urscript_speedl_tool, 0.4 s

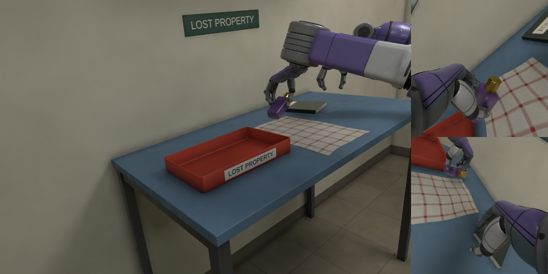R 490 259 1181, 0 100 0, -97 0 24, 46, tips 15 16 124, 21 77 125, 4 77 125, -12 78 122. L 244 268 1052, -18 98 -6, 69 8 -72, 42, tips 15 -16 125, 21 -73 125, 4 -73 125, -13 -69 121. Base. Camera 381, -4 33 94, 99 12 0

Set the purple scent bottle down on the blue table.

speedl(in_tool([0.000, 0.000, 0.000, 0.00, 0.00, 0.00]), a=5) # right
rq_move(134) # right
set_thumb([0.000, 0.000, 0.000]) # right
set_index([0.000, 0.000, 0.000]) # right
set_middle([0.000, 0.000, 0.000]) # right
set_ring([0.000, 0.000, 0.000]) # right
speedl(in_tool([0.056, 0.070, 0.087, -0.04, -0.64, 0.22]), a=5) # left
rq_move(181) # left
set_thumb([0.000, 0.000, 0.000]) # left
set_index([0.000, 0.000, 0.000]) # left
set_middle([0.000, 0.000, 0.000]) # left
set_ring([0.000, 0.000, 0.000]) # left
set_base([0.000, 0.000, 0.000])
